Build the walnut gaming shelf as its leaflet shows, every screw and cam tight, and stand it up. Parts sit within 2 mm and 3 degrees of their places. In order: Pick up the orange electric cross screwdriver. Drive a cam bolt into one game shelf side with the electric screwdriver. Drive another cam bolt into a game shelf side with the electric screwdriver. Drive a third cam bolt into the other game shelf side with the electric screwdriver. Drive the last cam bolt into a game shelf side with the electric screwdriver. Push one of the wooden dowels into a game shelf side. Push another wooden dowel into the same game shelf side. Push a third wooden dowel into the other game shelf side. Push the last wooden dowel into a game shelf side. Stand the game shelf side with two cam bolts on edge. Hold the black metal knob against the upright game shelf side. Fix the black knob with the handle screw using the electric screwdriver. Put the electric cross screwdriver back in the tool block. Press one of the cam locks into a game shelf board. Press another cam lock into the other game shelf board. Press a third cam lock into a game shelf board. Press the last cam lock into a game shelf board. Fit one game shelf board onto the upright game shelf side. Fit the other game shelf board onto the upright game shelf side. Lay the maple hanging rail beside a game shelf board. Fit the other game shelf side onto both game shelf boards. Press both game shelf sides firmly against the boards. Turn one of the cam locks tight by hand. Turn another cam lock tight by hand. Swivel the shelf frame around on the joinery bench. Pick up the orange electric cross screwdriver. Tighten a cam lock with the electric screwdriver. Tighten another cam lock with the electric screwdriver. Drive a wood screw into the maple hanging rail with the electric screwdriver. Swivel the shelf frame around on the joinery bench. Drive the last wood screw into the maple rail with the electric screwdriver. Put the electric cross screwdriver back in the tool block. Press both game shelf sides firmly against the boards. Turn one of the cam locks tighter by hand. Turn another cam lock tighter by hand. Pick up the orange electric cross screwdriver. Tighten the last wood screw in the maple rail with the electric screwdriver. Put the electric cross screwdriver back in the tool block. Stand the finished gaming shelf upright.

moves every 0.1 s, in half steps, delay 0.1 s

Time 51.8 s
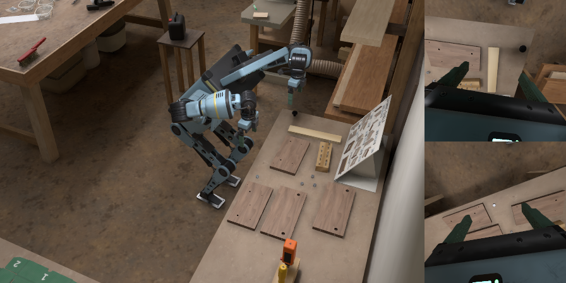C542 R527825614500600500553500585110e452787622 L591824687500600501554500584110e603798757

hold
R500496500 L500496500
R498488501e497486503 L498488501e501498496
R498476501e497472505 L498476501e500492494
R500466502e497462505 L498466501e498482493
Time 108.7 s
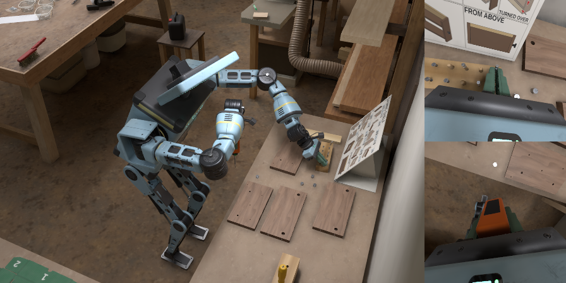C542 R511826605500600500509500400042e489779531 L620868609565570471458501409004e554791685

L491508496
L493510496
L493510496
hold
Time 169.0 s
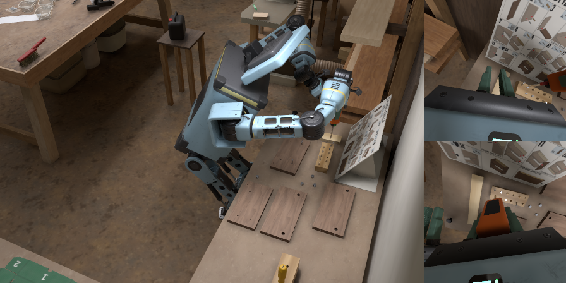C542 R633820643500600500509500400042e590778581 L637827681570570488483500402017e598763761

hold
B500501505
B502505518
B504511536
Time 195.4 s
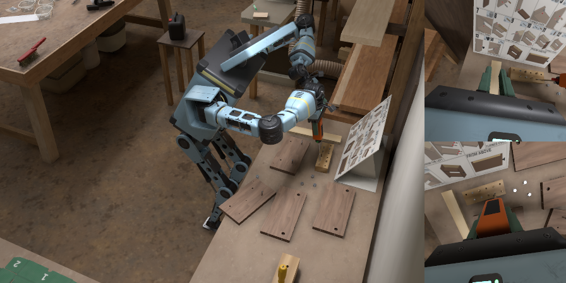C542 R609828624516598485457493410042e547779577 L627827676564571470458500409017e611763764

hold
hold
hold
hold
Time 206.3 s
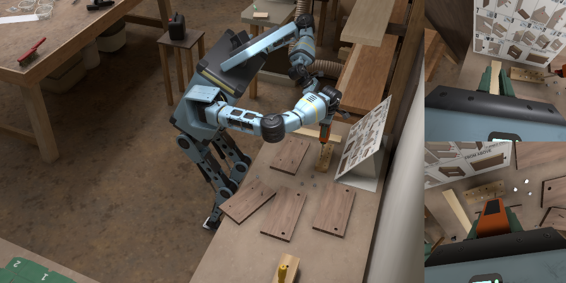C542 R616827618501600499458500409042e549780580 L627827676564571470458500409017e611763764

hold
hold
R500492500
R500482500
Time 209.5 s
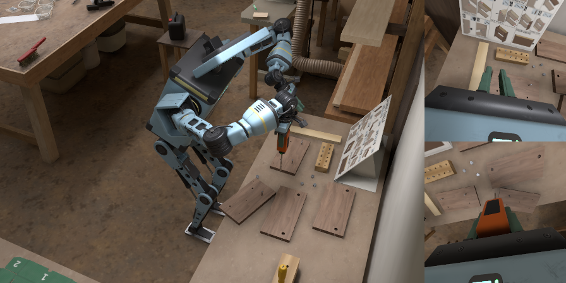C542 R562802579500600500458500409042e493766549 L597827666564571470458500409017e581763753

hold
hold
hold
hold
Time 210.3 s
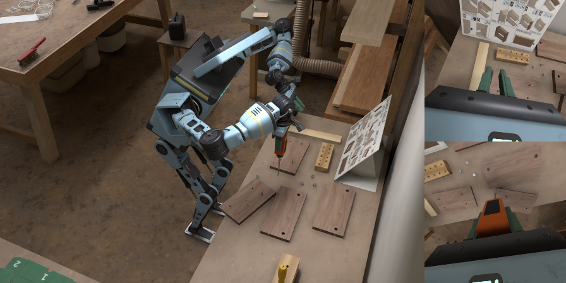C542 R555805572500600500458500409042e486770544 L597827667564571470458500409017e581763754

R426538416e407530458
R426538418e407528467
R426538418
R426540418
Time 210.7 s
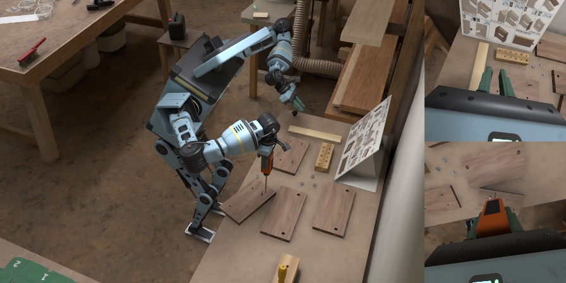C542 R540814556500600501458501409042e470775537 L597827666564571470458500409017e581762754

R429538421
R435534428498502501500
R451524449
R469514468
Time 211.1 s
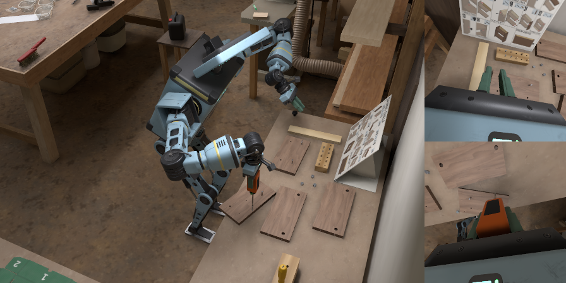C542 R524822539500600500458500409042e449782534 L597827666564571470458500409017e581763754

R487504484
hold
hold
hold
hold
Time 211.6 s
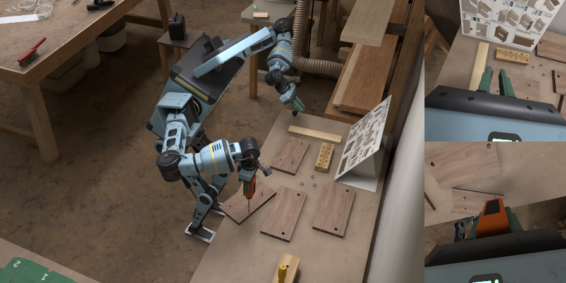C542 R523823537500600500458500409042e447783534 L597827666564571470458500409017e581763754

R478498515
R455498530
R446498534
R449498533
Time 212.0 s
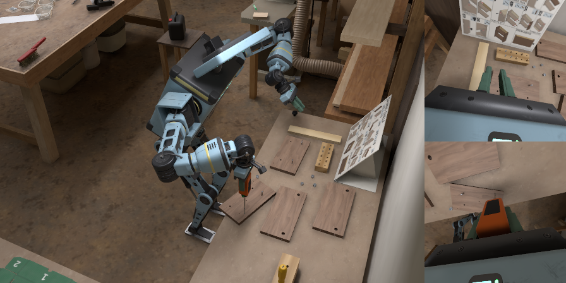C542 R517823541500600500458500409042e443784535 L597827666564571470458500409017e581763754

R470498521
hold
hold
hold
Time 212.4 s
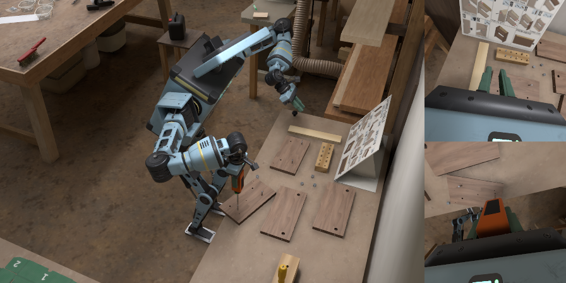C542 R511823545500600500458500409042e437785536 L597827666564571470458500409017e581763754

hold
R502506500
R506514500
R506520500
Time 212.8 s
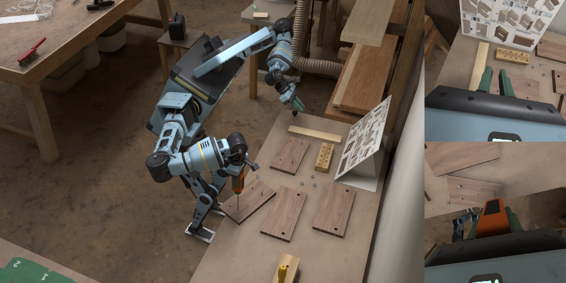C542 R512824545500600500458500409042e437785536 L597827667564571470458500409017e581763754

R506520500
R504516501500498498500
R500510500
R498504500
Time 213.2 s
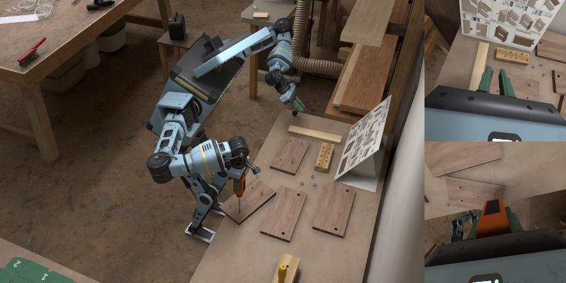C542 R513829545500600500458500409042e437786536 L597827666564571470458500409017e581763754

R500504500
hold
hold
hold
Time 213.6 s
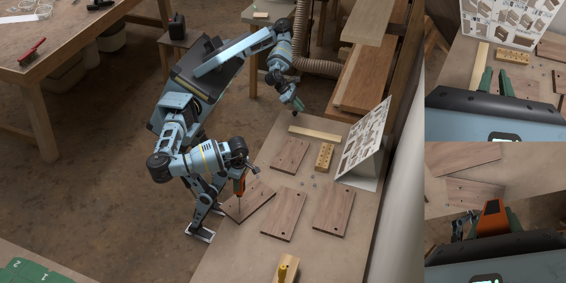C542 R513829544501600500458500409042e437786536 L597827667564571470458500409017e581763754

hold
hold
hold
R500506500
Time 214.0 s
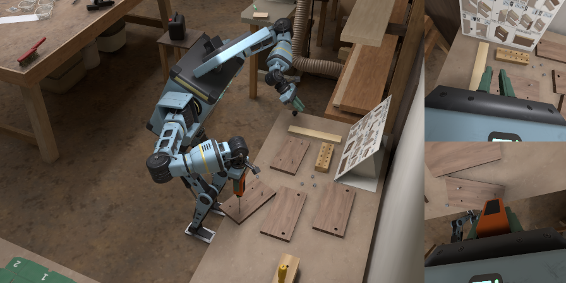C542 R513829544501600500458500409042e437786536 L597827667564571470458500409017e581763754

R500508500
R500512500
R500514500
R500516500
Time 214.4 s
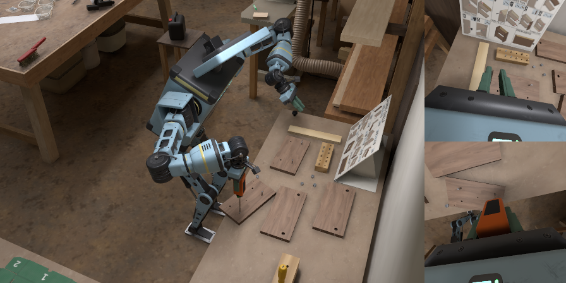C542 R513829544501600499458500409042e437786536 L597827667564571470458500409017e581763754

hold
R498516501
R498518501
hold
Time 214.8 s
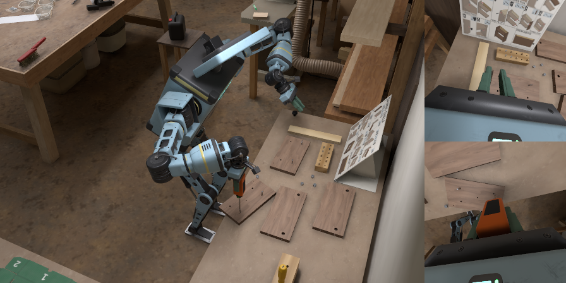C542 R512829544500600498458499409042e437786536 L597827667564571470458500409017e581763754

R501518502
hold
hold
hold
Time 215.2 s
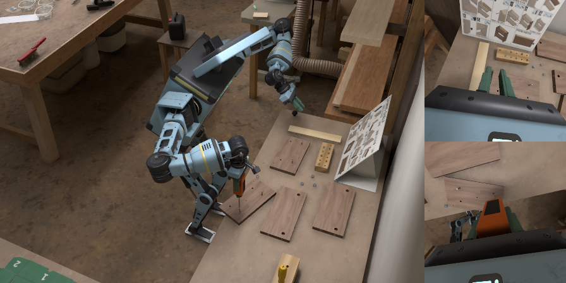C542 R513828544500600498458499409042e437786535 L597827667564571470458500409017e581763754

hold
hold
R501514502
R500508502
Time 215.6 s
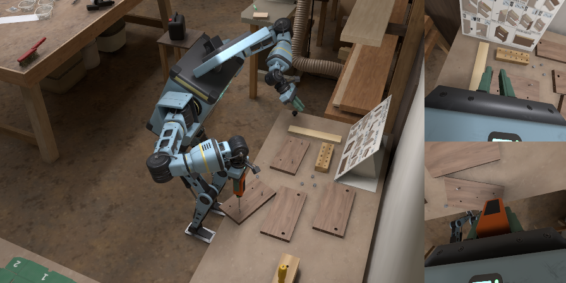C542 R513828544500600498458499409042e437786535 L597827667564571470458500409017e581763754

R500500502
R500494502
R502496500
R504500499
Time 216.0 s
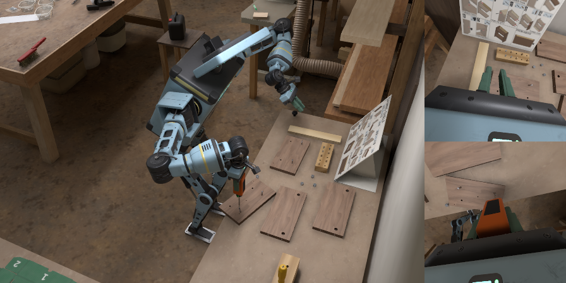C542 R513828544500600500458500409042e437786536 L597827666564571470458500409017e581763754

R502504499
R500508500
hold
R501510502
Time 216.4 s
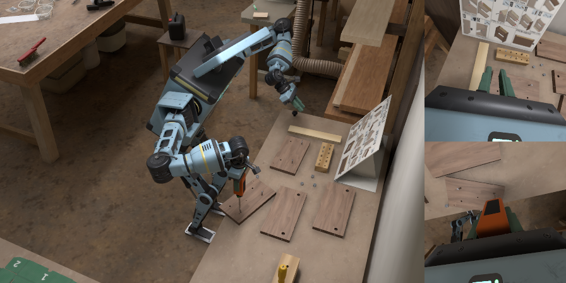C542 R513828544500600499458499409042e437786535 L597827667564571470458500409017e581763754

hold
hold
hold
hold
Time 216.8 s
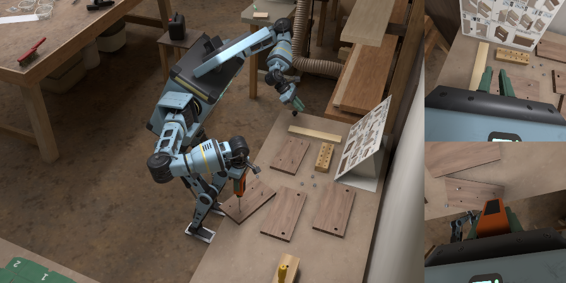C542 R513828544500600499458499409042e438786535 L597827667564571470458500409017e581763754

hold
hold
R500506500
R500502500
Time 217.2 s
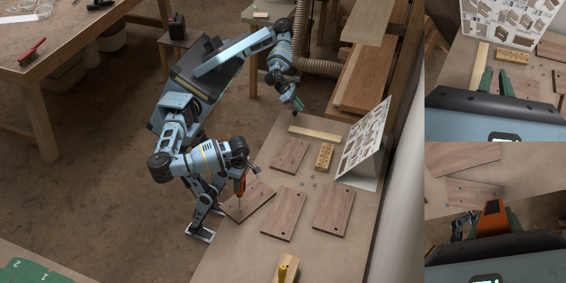C542 R513828544500600499458499409042e438786535 L597827667564571470458500409017e581763754

R500496502
R497494503
R495496503
R498502501
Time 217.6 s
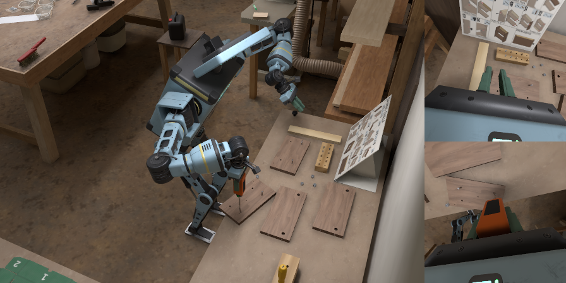C542 R513828544501600500458500409042e437786536 L597827666564571470458500409017e581763754

R500506500
R500508500
hold
R500502500
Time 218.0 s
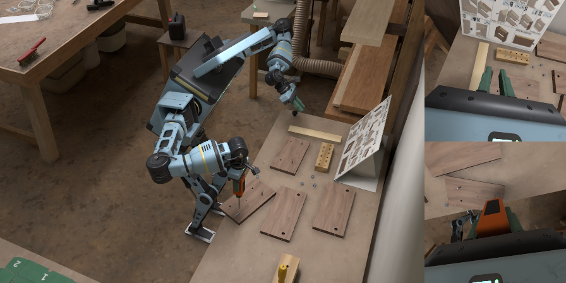C542 R512830545500600500458500409042e437786536 L597827666564571470458500409017e581763754

hold
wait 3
R500500502
R500502502
R500502500
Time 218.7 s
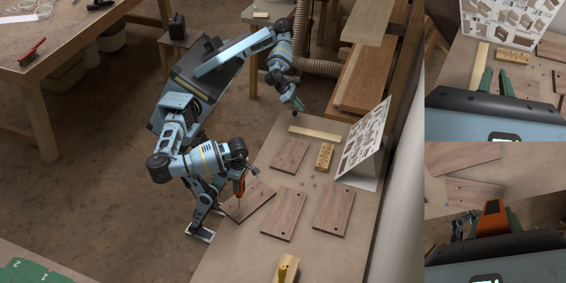C542 R512830545501600500458500409042e436787536 L597827666564571470458500409017e581763754

hold
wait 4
R500498502
hold
hold
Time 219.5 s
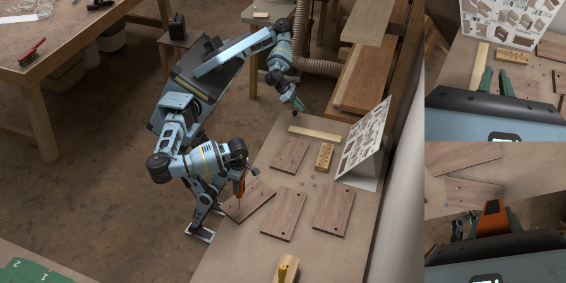C542 R512830545501600500458500409042e436787536 L597827666564571470458500409017e581763754

hold
R500494500
R500488500
R501480502
R501478502
